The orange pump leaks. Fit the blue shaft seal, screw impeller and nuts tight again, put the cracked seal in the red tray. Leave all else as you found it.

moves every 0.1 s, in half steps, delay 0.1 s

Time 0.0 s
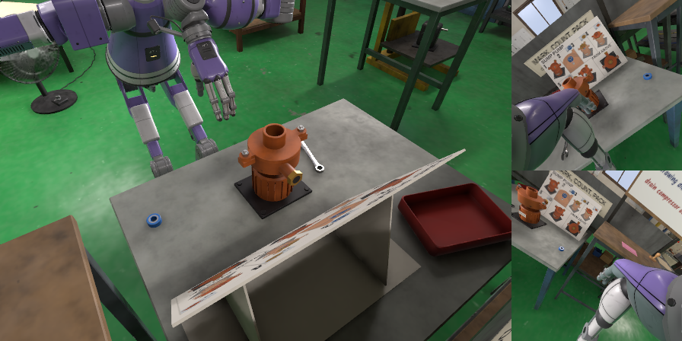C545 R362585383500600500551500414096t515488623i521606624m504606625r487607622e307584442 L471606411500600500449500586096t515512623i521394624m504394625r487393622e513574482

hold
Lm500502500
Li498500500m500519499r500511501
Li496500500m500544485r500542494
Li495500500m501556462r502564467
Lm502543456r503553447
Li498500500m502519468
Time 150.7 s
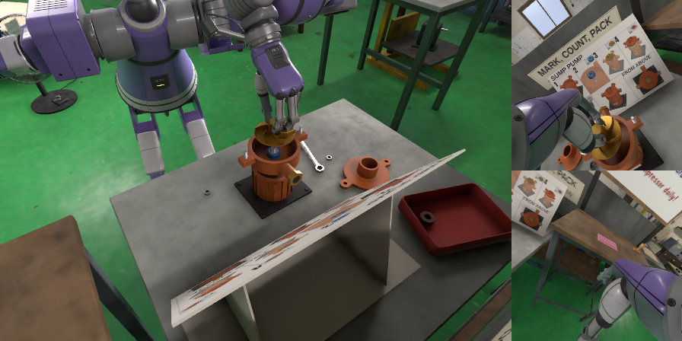C545 R357585342500600500536500407096t515488623i521606624m504606625r487607622e312585409 L506592372500600499446500584016t516469624i523439625m506437625r490457556e544557449

hold
L499506498
L498516497
L499526498
L500530500
L500528500e501504502
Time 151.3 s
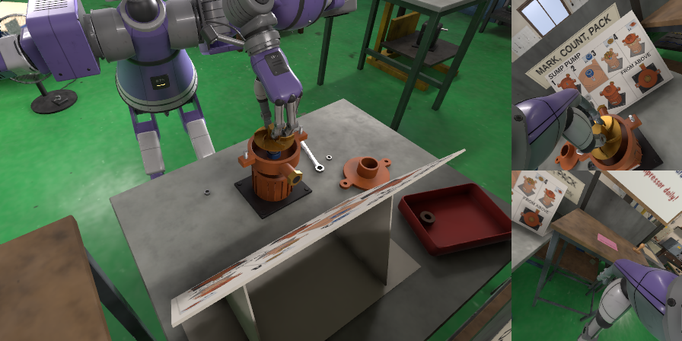C545 R357585342500600500536500407096t515488623i521606624m504606625r487607622e312585409 L506595372500600500446500584016t516469624i523439625m506437625r490457556e544559448

L500522500
L500514500t500475490i499512496m500514494
L500510500
L500504500
hold
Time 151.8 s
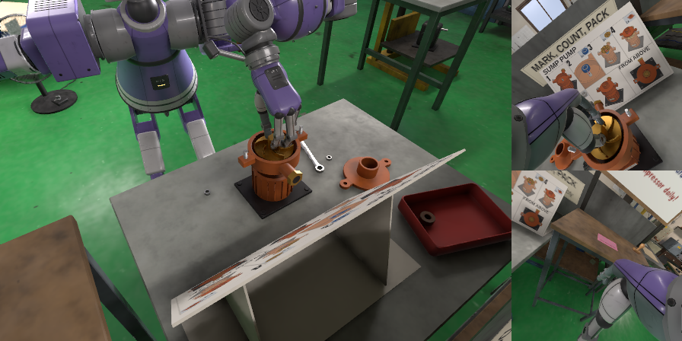C545 R357585342500600500536500407096t515488623i521606624m504606625r487607622e312585409 L506601372500600500446500584015t515469624i524440625m506437625r490457556e545561448

hold
L500500500t500487496i498505498m500507497
Lt499500500i499500500m500501500
Lt500501500i500499500m500499500
L501500502t500501500i501499500m500498500
Lt500501500i501498500m500498500
Lt500502500i500497500m500498500
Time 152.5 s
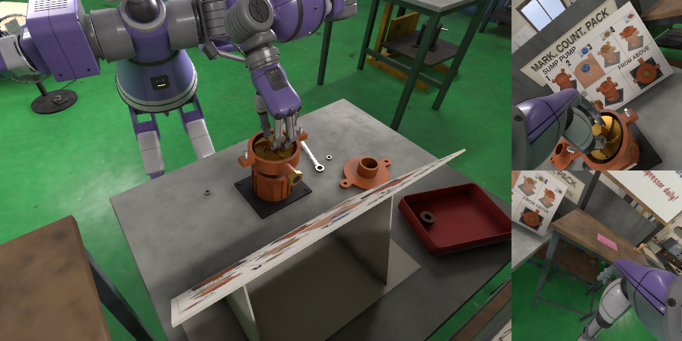C545 R357585342500600500536500407096t515488623i521606624m504606625r487607622e312585409 L506601372500600500446500584020t515471624i525438625m506434626r490457556e545561448

Lt500509500i500490500m500493500r500502504
Lt500507500i500488500r500501505
Li499492500r500501505
Li499498500r500501505
L500492500r500501505
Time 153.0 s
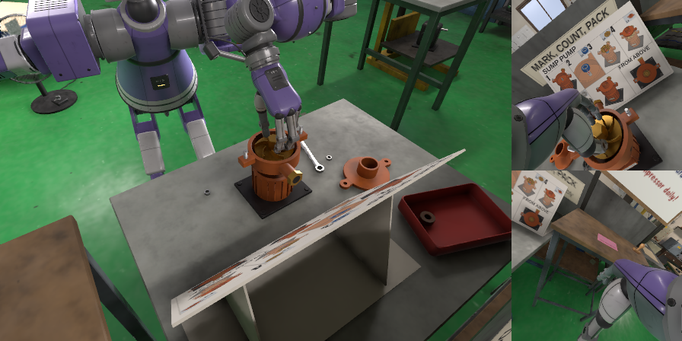C545 R357585342500600500536500407096t515488623i521606624m504606625r487607622e312585409 L506601372500600500446500584036t515479624i524426625m506427626r490458561e545561449

L500478500r500501504
L500462500
L500450500
L500458500
L500480500
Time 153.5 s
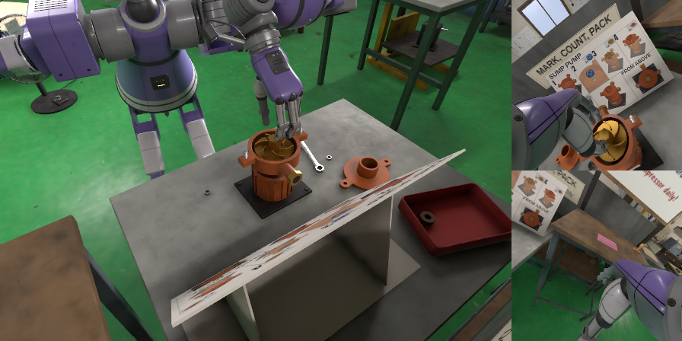C545 R357585342500600500536500407096t515488623i521606624m504606625r487607622e312585409 L506593372500600499446501584036t515479624i524428625m506427626r490459566e544558449

hold
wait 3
Lt504498501i500496501
Lt528485498i501480500m500488502r500501507
Lt548465486i502455491m500468503r498492534
Lt548446469i502441478m499435488r495451554
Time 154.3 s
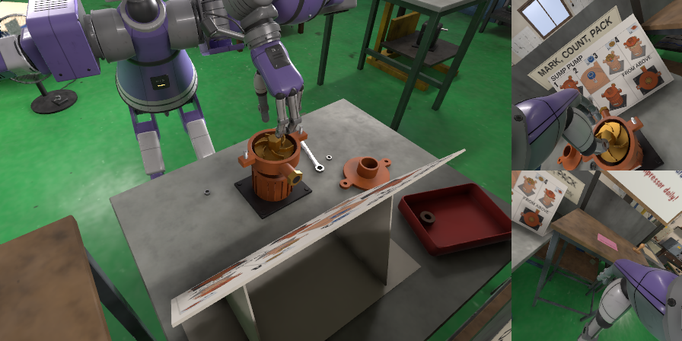C545 R357585342500600500536500407096t515488623i521606624m504606625r487607622e312585409 L506591372500600500446500584037t522476625i524422626m506425626r490460567e543557448

Lt523437457i501453476m498435477r492407533
Lt497448461m498453474r492404498
Lt485468476i500491492r498439477
Lt490489492i499501501m500495495r500478483
Lt496505504i494522518m499519514r501503503
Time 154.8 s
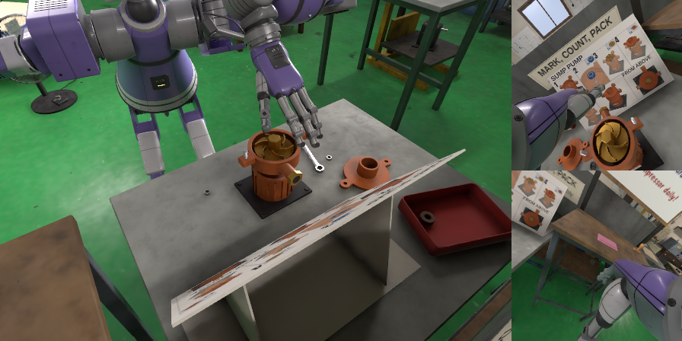C545 R357585342500600500536500407096t515488623i521606624m504606625r487607622e312585409 L506591372500600500446500584031t563401577i526361601m504348604r481361603e543557448

Lt494521513i490555527m499573520r502544521
Lt483536513i493579521m501602487r506589505
Lt471545503i497570507m503584457r507591466
Lt470539494i500542497m503540453r505559450
Lt480525493i501515497m501508476
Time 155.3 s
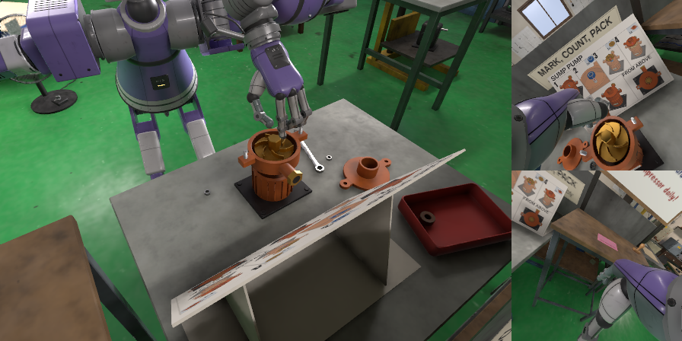C545 R357585342500600500536500407096t515488623i521606624m504606625r487607622e312585409 L506591372500600500446500584000t548423588i517423629m504437612r486424617e543557448

Lt490511497i500504499m500501492
Lt496502497r501500494
L493508500t498501499
L478522500t499501498r500499497
L471530500
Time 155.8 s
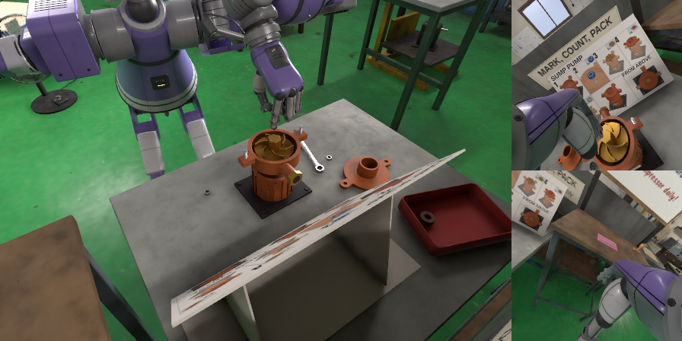C545 R357585342500600500536500407096t515488623i521606624m504606625r487607622e312585409 L506592372500600500446500584000t523455582i517451625m506456574r490460567e543557448

L471532500t499500498
L478530500t499500499e494498487
L488528501e498502494
L497524499
L500522500
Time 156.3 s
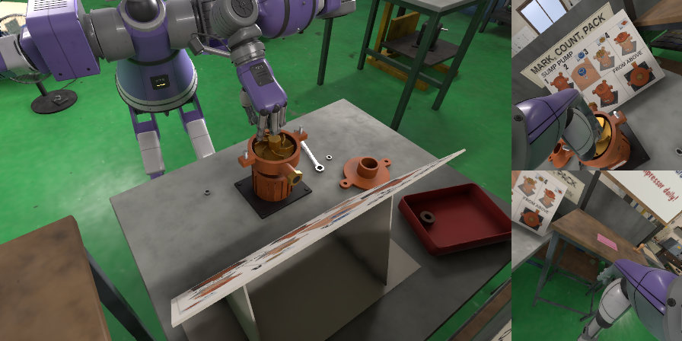C545 R357585342500600500536500407096t515488623i521606624m504606625r487607622e312585409 L500600372500600500446500584000t521456580i517452625m506456574r490460566e542558444

L500516500
L500510500
L500506500
hold
hold
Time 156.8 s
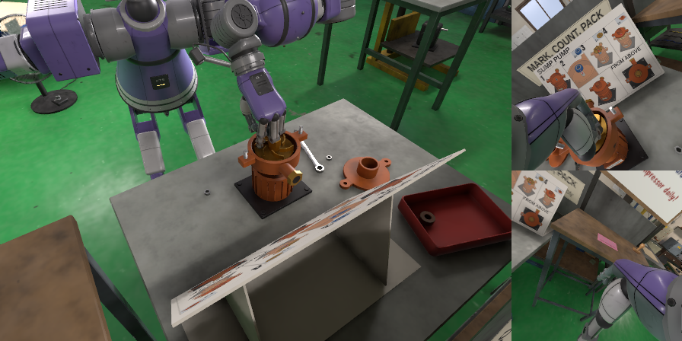C545 R357585342500600500536500407096t515488623i521606624m504606625r487607622e312585409 L500604372500600500446500584000t521456580i517452625m506456574r490460566e543560444

hold
L503500512
L507500524
L513500530
L523500530
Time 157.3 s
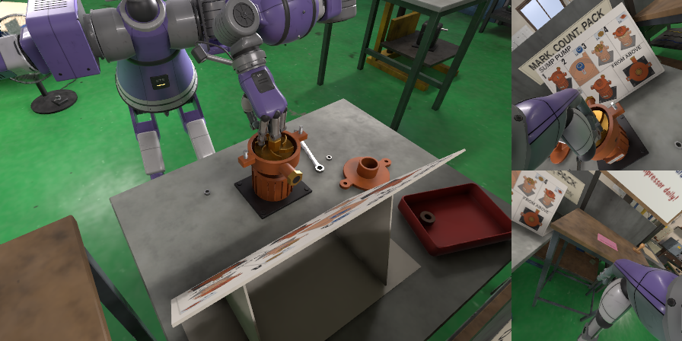C545 R357585342500600500536500407096t515488623i521606624m504606625r487607622e312585409 L501604375500600499446501584000t521456580i517451625m506456574r490460566e544561446

L535500523i500502499
L545500513
L548500496i500501500
L543502478
L529502464i500499501e497496492
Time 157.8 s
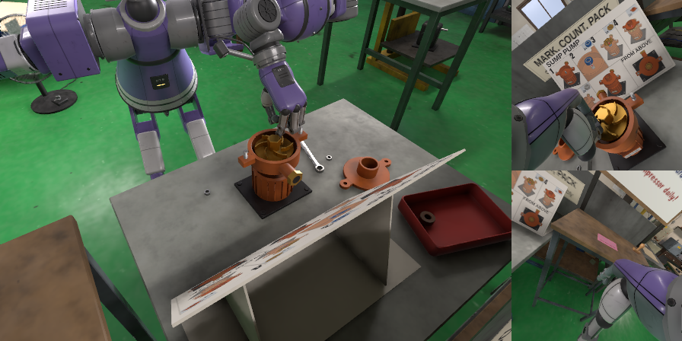C545 R357585342500600500536500407096t515488623i521606624m504606625r487607622e312585409 L511604378500600499446500584000t521456580i517454624m506456574r490460566e548564456

L516502456i500498501
L497500453
L481500457
L466500468
L456502481500500500500i499494502
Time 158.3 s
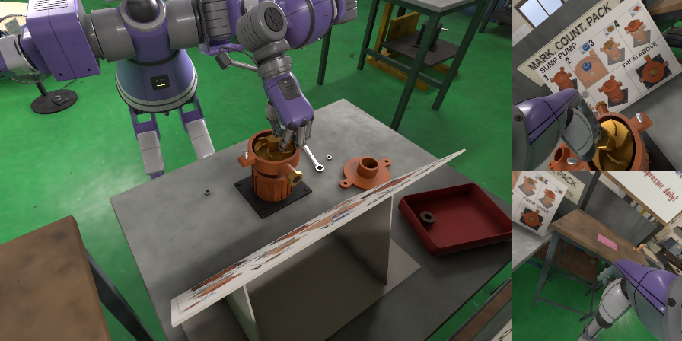C545 R357585342500600500536500407096t515488623i521606624m504606625r487607622e312585409 L511604367500600500446500584000t521456580i518457623m506456574r490460566e545563449

L454502500i498494502
L455502519i498494502
L466502535i499495501
L480500545e506490520
L501500548e514496534
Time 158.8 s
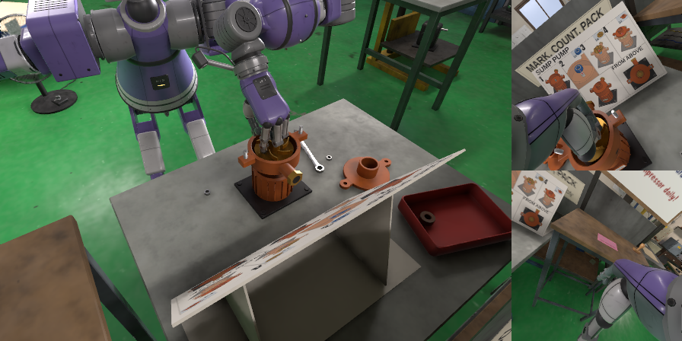C545 R357585342500600500536500407096t515488623i521606624m504606625r487607622e312585409 L501604370500600500446500584000t521456580i517449626m506456574r490460566e543561443

L517500544
L534502532
L544500519i500501500
L548500499
L545502481i500499500
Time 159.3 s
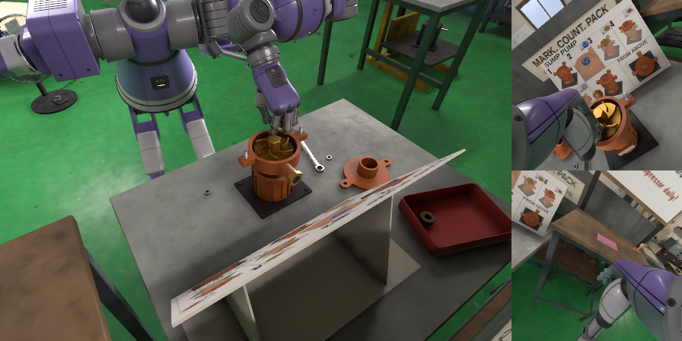C545 R357585342500600500536500407096t515488623i521606624m504606625r487607622e312585409 L508604379500600500446500584000t521456580i517451625m506456574r490460566e547563454

L532502466i499500500
L520502458i500499500
L500502454i499498501e486488466
L484500455e484488458
L466500465i499494502e481492455
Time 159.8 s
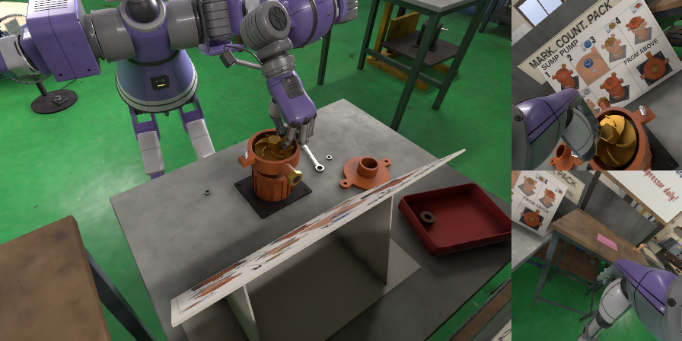C545 R357585342500600500536500407096t515488623i521606624m504606625r487607622e312585409 L512605370500600501446499584000t521456580i518457623m506456574r490460566e546563451

L457500479e484488465
L453502498e488492475
L455500516i499495502e493496486
L465500534i499494502e498494501
L479500543i499496501
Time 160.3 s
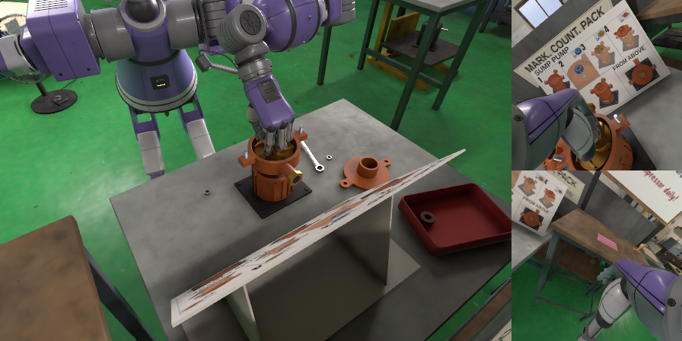C545 R357585342500600500536500407096t515488623i521606624m504606625r487607622e312585409 L502605368500600500446500584000t521456580i517449626m506456574r490460566e542561443

L498502547i499500500
L516502545i500503499
L534502535i500505499
L548500521
L552502501i500503499
